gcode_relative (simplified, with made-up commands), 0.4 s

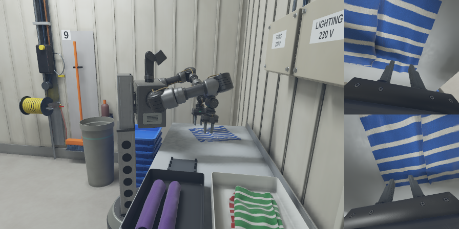R 446 -111 58, -6 0 -100, 100 0 -6, 38. L 438 84 57, -7 0 -100, -100 0 7, 38. Base. Camera -124 -1482 558, 21 94 -25, 98 -22 1

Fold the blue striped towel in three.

T1 G91 G1 X-29.3 Y-24.7 Z3.9 A0.1 B-2.8 C-0.1 S37.5
T2 G91 G1 X-25.3 Y21.7 Z3.8 A0.1 B-2.8 C0.0 S38.9
